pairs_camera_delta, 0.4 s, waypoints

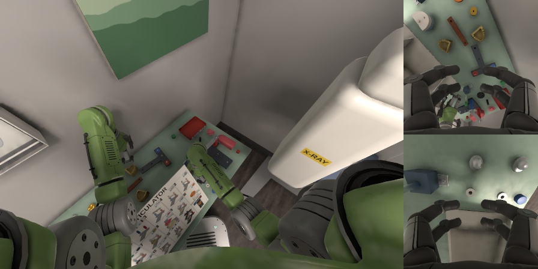R -33 239 838, -5 64 77, 85 43 -30, 34, tips 19 -25 130, 18 25 130, -18 25 131, -18 -26 131. L -339 91 683, 0 56 83, -27 -80 54, 37, tips 18 26 130, 18 -26 131, -18 -26 130, -18 26 130. Base. Head -7 56. Camera 1680, 0 -56 -83

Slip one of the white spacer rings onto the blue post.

R: position x=+0 y=+31 z=+45 rotation rx=+0.2 ry=+0.0 rz=+0.1 grip=-1 thumb thumb_x=+0 thumb_y=+0 thumb_z=+0 index index_x=+0 index_y=+0 index_z=+0 middle middle_x=+0 middle_y=+0 middle_z=-1 ring ring_x=+0 ring_y=+0 ring_z=+0 | L: position x=+0 y=+0 z=+0 grip=-1 thumb thumb_x=+0 thumb_y=-1 thumb_z=-1 index index_x=+0 index_y=+1 index_z=-1 middle middle_x=+0 middle_y=+1 middle_z=+0 ring ring_x=+0 ring_y=+0 ring_z=+0 | base forward=+0 left=+0 turn_left=+0.0
